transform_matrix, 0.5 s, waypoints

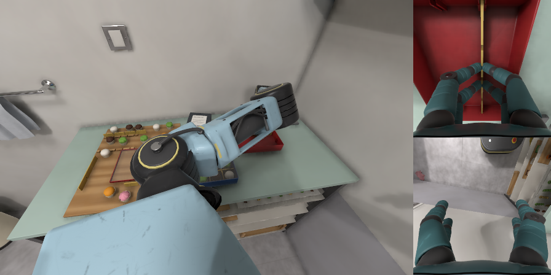R 483 -205 244, 0 0 -100, 0 100 0, 112, tips 19 -66 131, 19 66 131, -19 66 131, -19 -66 131. L 508 536 30, 1 0 -100, 26 96 0, 0, tips 19 7 130, 19 -7 130, -19 -7 130, -19 7 130. Base. Head 70 44. Camera 82 76 559, 25 67 -70, 94 -35 0
right matrix: -1.000 0.001 -0.002 0.483 0.001 1.000 0.001 -0.205 0.002 0.001 -1.000 0.244; gripper: 0.112; thumb: 0.019 -0.066 0.131; index: 0.019 0.066 0.131; middle: -0.019 0.066 0.131; ring: -0.019 -0.066 0.131
left matrix: -0.965 0.263 0.005 0.508 0.263 0.965 0.000 0.536 -0.005 0.001 -1.000 0.030; gripper: 0.000; thumb: 0.019 0.007 0.130; index: 0.019 -0.007 0.130; middle: -0.019 -0.007 0.130; ring: -0.019 0.007 0.130
base: 0.000 0.000 0.000
head: 1.215 0.771

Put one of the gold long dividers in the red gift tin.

right matrix: -1.000 0.001 -0.003 0.484 0.001 1.000 0.001 -0.204 0.003 0.001 -1.000 0.244
left matrix: -0.962 0.271 0.005 0.508 0.271 0.962 -0.002 0.536 -0.005 0.000 -1.000 0.027; gripper: 0.007; thumb: 0.019 0.012 0.130; index: 0.019 -0.012 0.130; middle: -0.019 -0.012 0.131; ring: -0.019 0.012 0.131
head: 1.212 0.771
